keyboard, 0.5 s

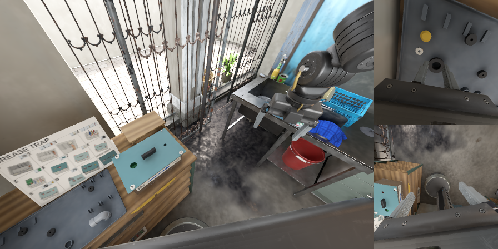R 300 338 278, 0 100 0, 89 0 -45, 110. L -736 704 -79, 0 100 1, 71 -1 71, 35. Base. Camera 769, 0 74 67, 100 0 0

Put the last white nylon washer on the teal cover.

L> a37 f23 s22 e1
